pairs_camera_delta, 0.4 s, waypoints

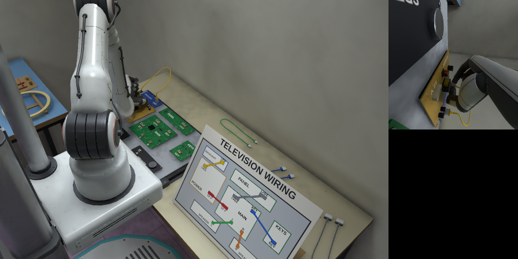R -234 -149 1527, 54 -3 84, -70 -57 43, 1, tips 25 51 154, 26 81 156, 9 64 89, -14 61 79, -31 59 72. Base. Camera 967, 0 -74 -67

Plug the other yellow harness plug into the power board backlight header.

position x=-2 y=+2 z=+0 rotation rx=+0.0 ry=+0.1 rz=-0.1 grip=-1 thumb thumb_x=+2 thumb_y=+12 thumb_z=-5 index index_x=+2 index_y=-14 index_z=-7 middle middle_x=+0 middle_y=+0 middle_z=+1 ring ring_x=+0 ring_y=+0 ring_z=-1 little little_x=+0 little_y=+0 little_z=+1 | base forward=+0 left=+0 turn_left=+0.0
